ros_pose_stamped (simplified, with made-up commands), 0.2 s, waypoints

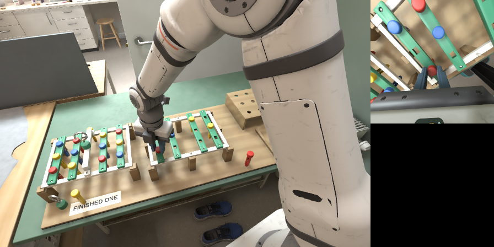R 510 119 115, 0 0 -100, -73 -69 0, 21. Base. Camera 104 221 632, 63 -33 -70, -49 -87 -3
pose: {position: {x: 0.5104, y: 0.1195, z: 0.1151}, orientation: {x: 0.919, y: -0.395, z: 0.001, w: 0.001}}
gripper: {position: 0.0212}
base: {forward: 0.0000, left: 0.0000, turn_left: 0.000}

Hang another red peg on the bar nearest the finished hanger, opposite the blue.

pose: {position: {x: 0.5095, y: 0.1201, z: 0.1073}, orientation: {x: 0.919, y: -0.395, z: 0.000, w: 0.000}}
gripper: {position: 0.0161}
base: {forward: 0.0001, left: 0.0000, turn_left: 0.000}
